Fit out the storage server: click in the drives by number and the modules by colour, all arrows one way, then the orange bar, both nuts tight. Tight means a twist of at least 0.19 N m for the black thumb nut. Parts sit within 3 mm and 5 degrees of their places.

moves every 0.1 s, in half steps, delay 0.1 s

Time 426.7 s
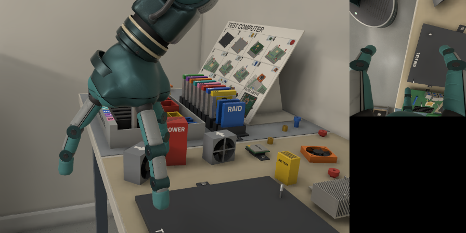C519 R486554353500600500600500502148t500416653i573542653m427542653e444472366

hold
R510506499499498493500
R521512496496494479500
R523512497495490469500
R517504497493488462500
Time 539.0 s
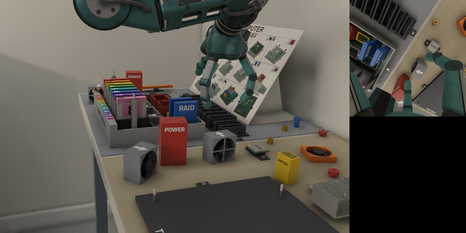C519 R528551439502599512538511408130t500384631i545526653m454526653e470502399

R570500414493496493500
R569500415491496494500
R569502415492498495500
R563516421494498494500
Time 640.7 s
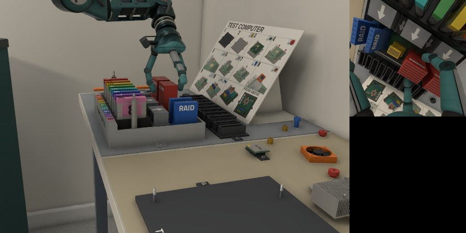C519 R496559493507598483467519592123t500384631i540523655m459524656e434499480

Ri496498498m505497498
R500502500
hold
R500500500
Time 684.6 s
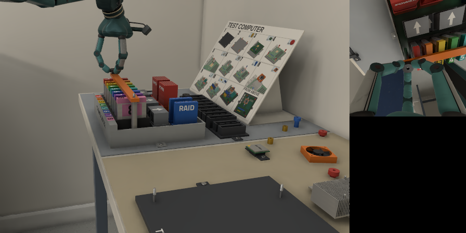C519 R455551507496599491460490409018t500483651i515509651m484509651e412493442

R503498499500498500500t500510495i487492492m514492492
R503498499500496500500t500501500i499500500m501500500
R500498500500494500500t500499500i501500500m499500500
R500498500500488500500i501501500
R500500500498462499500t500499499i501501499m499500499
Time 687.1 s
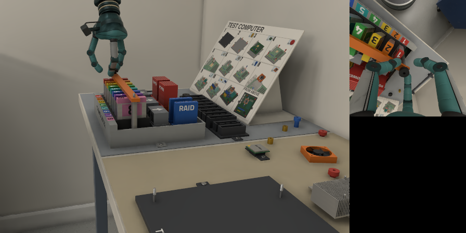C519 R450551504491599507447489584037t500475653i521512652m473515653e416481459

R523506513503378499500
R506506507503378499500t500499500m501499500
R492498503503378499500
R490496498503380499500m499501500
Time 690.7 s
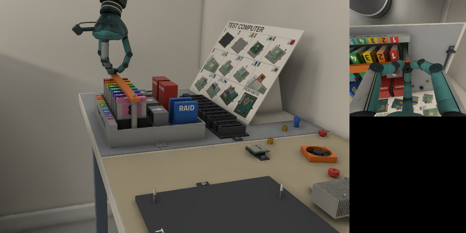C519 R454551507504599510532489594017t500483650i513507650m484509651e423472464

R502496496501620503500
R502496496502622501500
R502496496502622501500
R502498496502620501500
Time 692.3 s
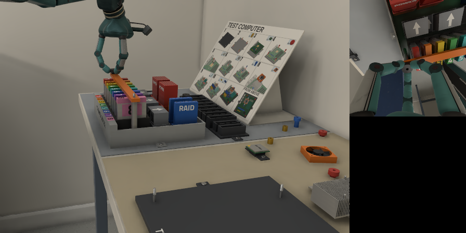C519 R455551506495599490461489409017t500483650i513507650m484509651e412493442

Rt500523486i472485479m533481474
R496496500500498500500t500508496i489494494m513493493
R496496500500494500500t500499500i500500501m500500501
R496496500500490500500t500499500i501500500m499500500
R497498501501478498500t500499499i501500499m499501499
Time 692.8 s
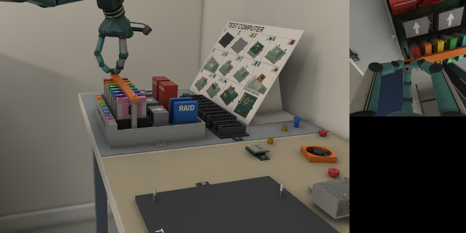C519 R455551506496599490462489408020t500481651i514508651m483510652e412493442

R496498500503442499500t500500499i501501499m498501499
R496498500502406501500t500500499
R499498502500388500500i500500499
R502498501500386500500
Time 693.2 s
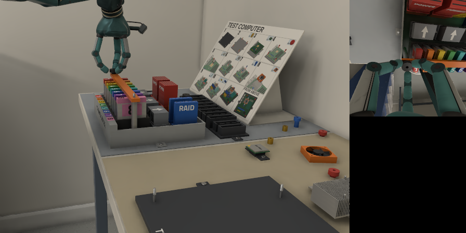C519 R454551506500599489502489401025t500478651i517510651m481511651e414492443

R499500502502386501500
R498500499502386501500i498499499
R498498499500386500500t500501500
R498498499500386500500t500502500
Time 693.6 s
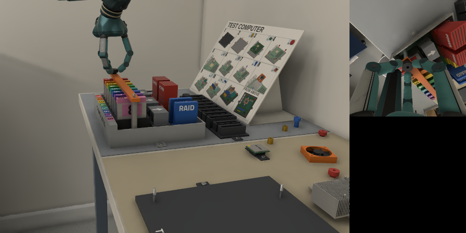C519 R454551506509599493576489436026t500478650i517510651m481511652e421487448

R498500499499386502500i497498499
R498500499499386502500
R498498499500386500500i496498498
R498500499498386499500i496497498
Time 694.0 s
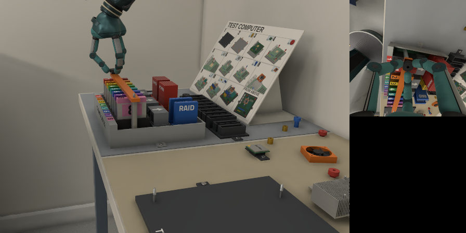C519 R454550506511599502598489516026t500479650i518510651m481511652e426477457

R501500498498386499500t500501500
R501498498500386500500i496498498
R499498497500386500500i495497498
R501498498500386500500
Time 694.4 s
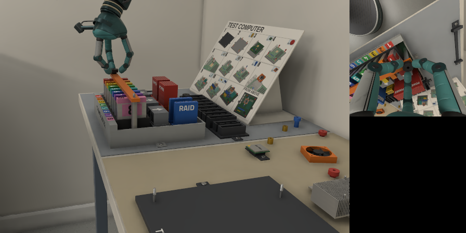C519 R454550506506599510552489585025t500480650i517510651m481511652e425471464

R501500498500384500500
R503500499501384498500
R504500500501386498500
R503500499499386497500
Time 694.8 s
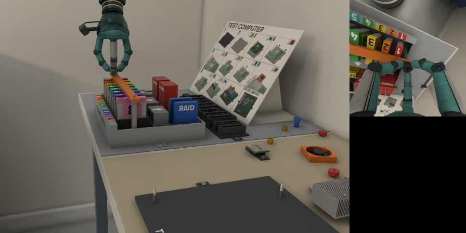C519 R454550506496599511470489595023t500480651i516509650m480511652e418478461

R502500501501386498500
R502500501500394500500i497498499
R503500499499434497500
R503500499501476498500
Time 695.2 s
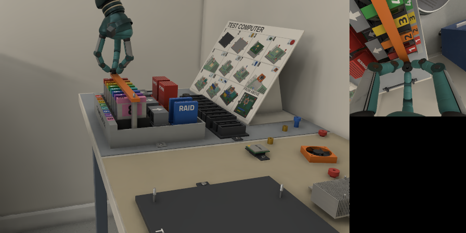C519 R454550506490599504409489541024t500480651i516509650m480511652e412487454

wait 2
Rt500498500i498499499m499501500
Ri499499499
hold
Ri499500499
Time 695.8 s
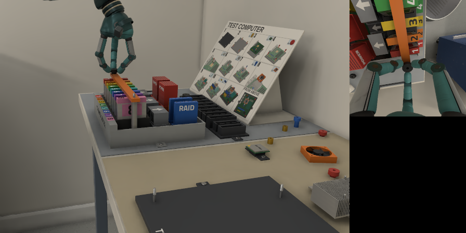C519 R455550506490599504406489531026t500478651i516509650m479512652e412488452

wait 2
Rt500501502i503502502m503498501
R500500500500502500500t500506502i504502502m507496501
Rt500505498i492495497m510494496
R500500500500504500500t500519489i473484483m526485482
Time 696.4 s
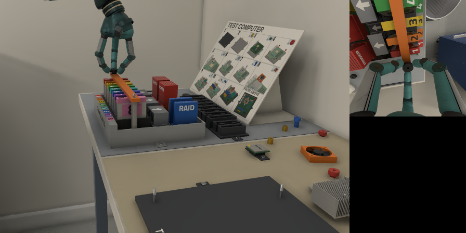C519 R455550506490599504406489532024t500481652i519511652m482510653e412488452

R498500499500508500500t500523485i468481477m532482475
R501498498500520500500t500526484i467481474m534481472
R501498498500556500500t500525484i469482475m532481474
R501498498499594502500t500522487i472484480m529483479
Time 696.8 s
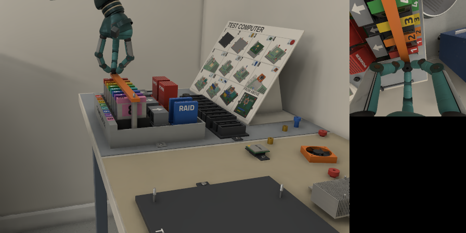C519 R454551506491599505411489544018t500483650i514508650m484509651e412487453

R501498498499612502500t500525484i469482475m532481474
R499498497500612500500t500528481i465480470m536479469
R499498497500612500500t500531478i462478465m538477464
R499498497499614502500m538477464
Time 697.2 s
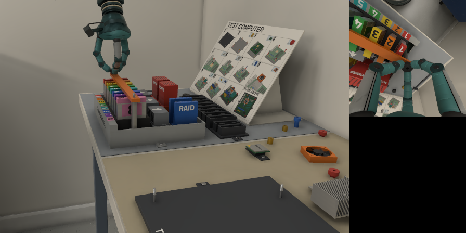C519 R454551506497599511470489595018t500483650i514508650m484509651e417479460

R499498497499614502500m538477464
R498496499499614502500t500531479m538477464
R500496500502614501500
R501498498502614501500m538477464
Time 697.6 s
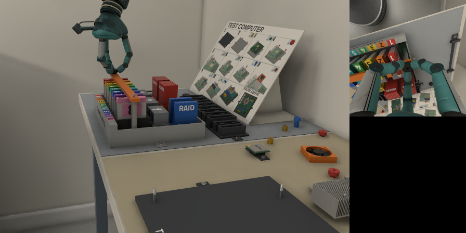C519 R454551507506599509552489585017t500483650i514508650m485509651e424471464

R500496500502614501500m537477465
R500496500502614501500m537477465
R500498500502614501500m537477465
R500496500502612501500m537476465
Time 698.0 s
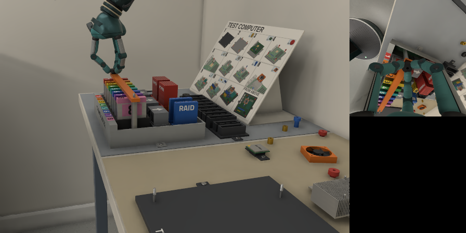C519 R454551507511599501598489517017t500483650i514508650m485509651e426475459

R500496500502596501500i463477465m537476465
R500496500503580499500i463477465m537476465
R500496500503572499500i463477464m537476465
R500496500503570499500i463477464m537476465
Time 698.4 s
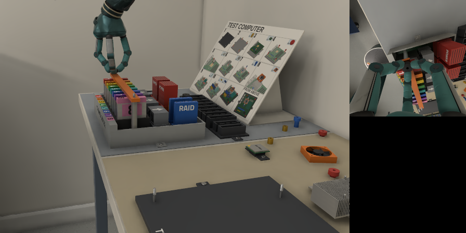C519 R455551507509599494587489452017t500483650i514508650m485509651e423483452

R500496500503570499500i463477464m537476465
R500496500501566498500i463477464m537476465
R500496500501540498500i463477464m536476465
R498496499503514499500i463477464m536476465
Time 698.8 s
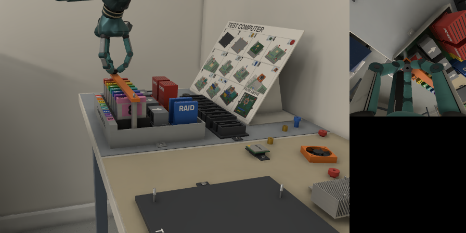C519 R455551507505599490554489417017t500483650i514508650m485509651e419488447

Ri463477464m536475465
R498496499501500498500i463477464m536475465
Ri463477464m536475465
R500496500501506498500i463477464m536475465
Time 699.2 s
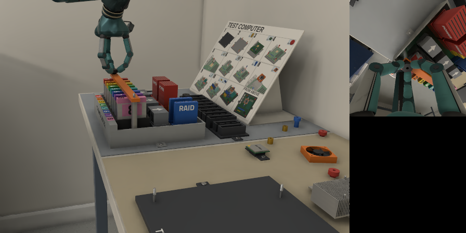C519 R455551507505599491552489415017t500483650i514508650m485509651e419489446

R500496500500538500500i463477464m536475465
R500496500500566500500t500529481i465478467m534476468
R500496500501550498500t500524486i470480475m528478476
R500496500501520498500t500526484i468479472m531477473
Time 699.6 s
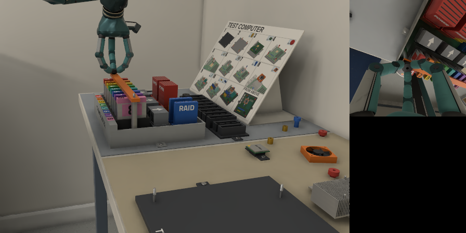C519 R455551507502599490524489403017t500483650i514508650m485509651e417490444

Ri468479472m531477473
Rt500522487i473482478m525480479
Ri473482478m525480479
Ri473482478m525479479
R499494502i473482478m525479479
Ri473482478m525479479
Ri473481478m525479479
Rt499526485i470480474m529477475
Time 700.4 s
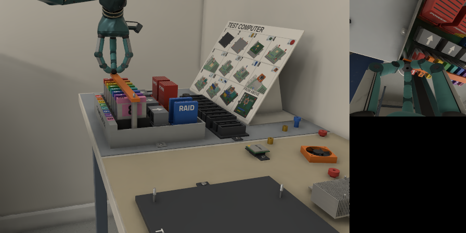C519 R455551507502599490520489403018t500482650i514508650m484509651e416491444

Rt499529482i466478469m533475470
Rt499532478i463476464m536474465
R501494503500520500500i464476464m535474465
R502494501500558500500i464476464m535474465
R501494503500564500500i464476464m535474465
R501494503501534498500i464476464m535474465
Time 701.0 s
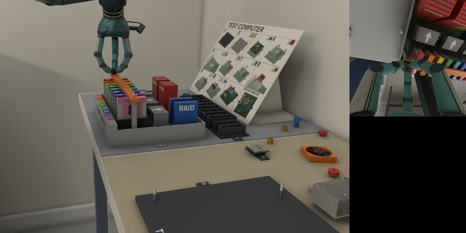C519 R455551506500599489501489401017t500482650i514508650m485509651e414492443

Ri464476464m535474465
Ri464476464m535474465
R501494503500500500500t499532478i464476464m535474465
Rt500517491i479486485m521485486
Rt500499500i499500500m501500500
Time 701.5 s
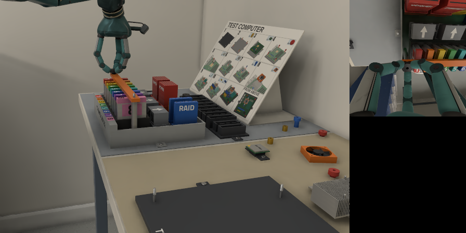C519 R455551506498599490486490402017t500483650i514508650m485509651e413493442

R501494503500498500500i501500500m499500500
Rt500499500i501500500
R500498500498494499500t500499500i500500499m500500499
R500500500498488499500
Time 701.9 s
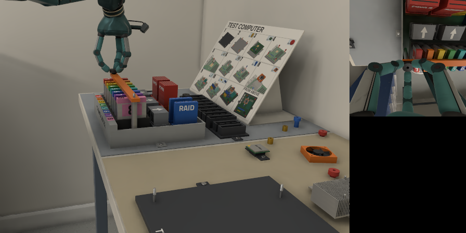C519 R455550507499599490487490401023t500481650i517510651m481511652e413493443

R498500499500462500500t500499500
R498502499499424502500t500501500m501499499
R496502498499398502500
R498500499500390500500t500501500
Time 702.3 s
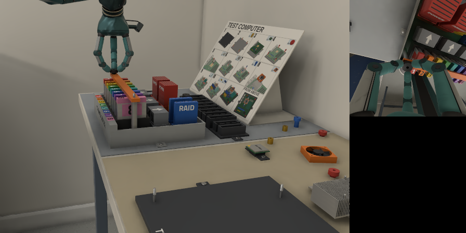C519 R455550507503599489526489404023t500480651i517510650m482510651e416491444

R499500497500388500500
R499500497500388500500t500501499
R498500499500390500500
R499500497499390502500
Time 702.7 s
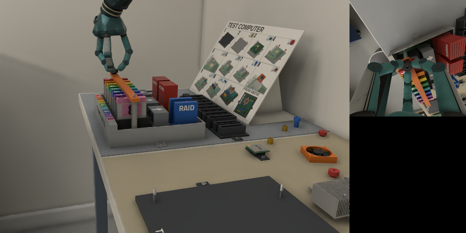C519 R454550507510599495589489455023t500480651i517510650m482510651e422485450

R501500498499414502500
R500498500499458502500
R498500499500490500500
R498500499
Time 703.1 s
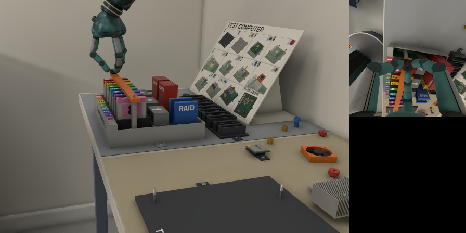C519 R454550507510599500599490503023t500480650i517510650m482510651e426478456

R500500500500500500500i498499499
R500500500
hold
hold
hold
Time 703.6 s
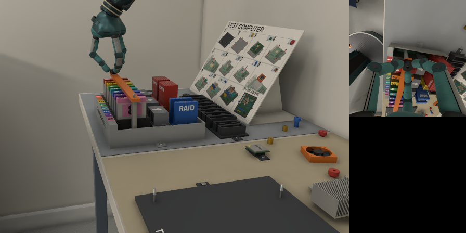C519 R454550507510599500599490503023t500480650i517510650m482510651e426478456

R500502500
Ri497499499
R501502498t500501499
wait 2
Rt500495503i503502502m499500502
